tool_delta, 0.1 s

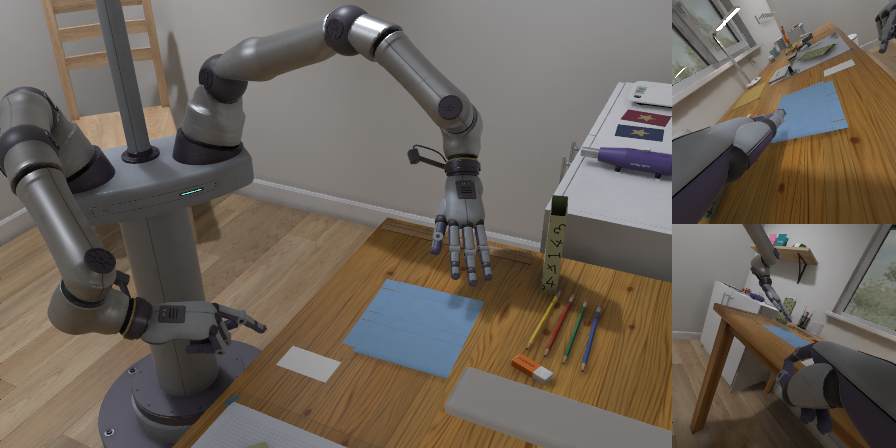R -228 758 881, 33 91 25, 94 -34 0, 0, tips 36 86 104, 29 125 132, 5 28 84, -11 25 77. L 181 717 1064, -7 100 -6, -4 5 100, 35, tips 62 -114 82, 34 -160 104, 5 -170 111, -22 -161 105. Camera 1493, -2 51 86, 100 5 0

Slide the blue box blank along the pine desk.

R490499519488498492500t500500500i500501500m500500500r500500500 L490491527507500509501t500500500i500500500m500500500r500500500
